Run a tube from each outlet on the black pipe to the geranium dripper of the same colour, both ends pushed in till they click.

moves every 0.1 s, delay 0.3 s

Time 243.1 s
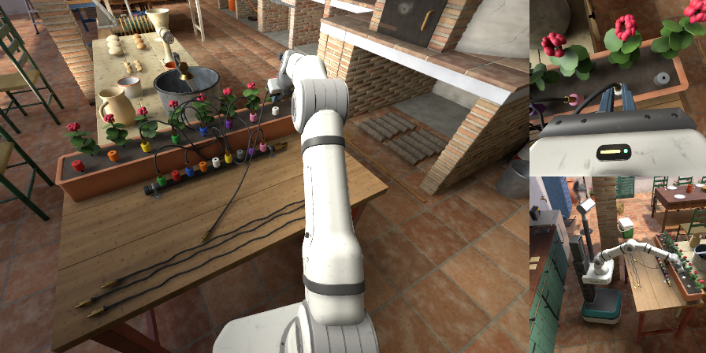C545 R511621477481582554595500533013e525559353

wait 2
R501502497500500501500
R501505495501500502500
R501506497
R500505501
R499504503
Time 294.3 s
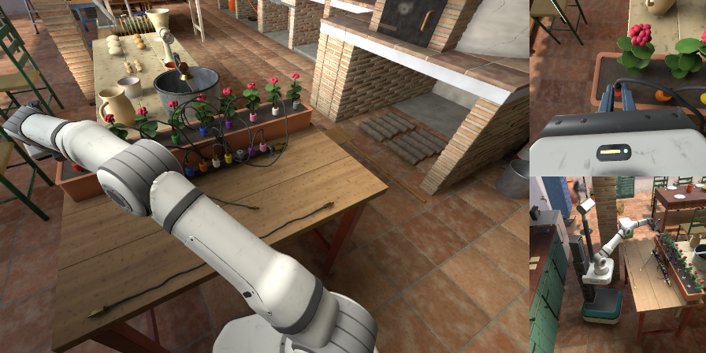C545 R349620391462577551580500560013e452568315

hold
R501503498501500500500
R502506496
R501506497501500500500
R500504501
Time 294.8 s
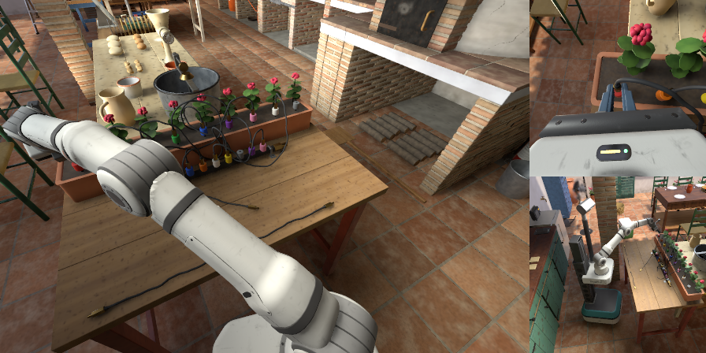C545 R349621391462577551580500560013e452568315

R498503503
R498502503
R499502502
R500503501
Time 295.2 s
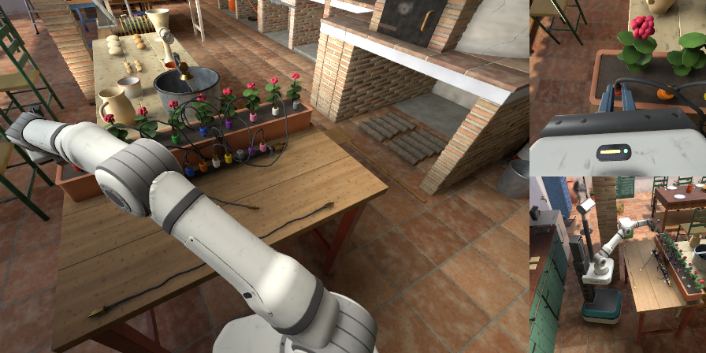C545 R350623390462576552580499560013e453567314

R500504500
R500507500
R500510501499500499500
R499513501498501498500
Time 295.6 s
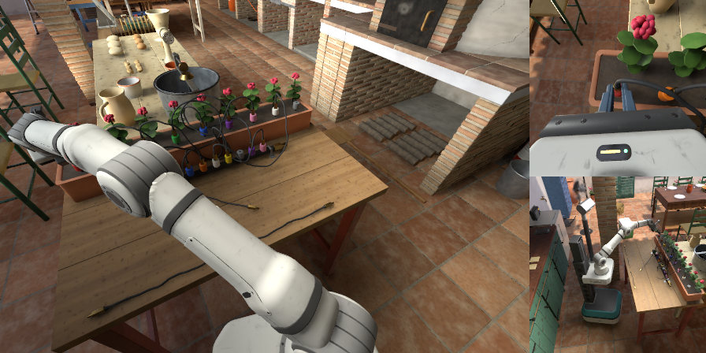C545 R349624391461576552580499560013e452569315

R499515501498507498500
R499516501499514499500
R499517501498520499500
R499518501497524498500
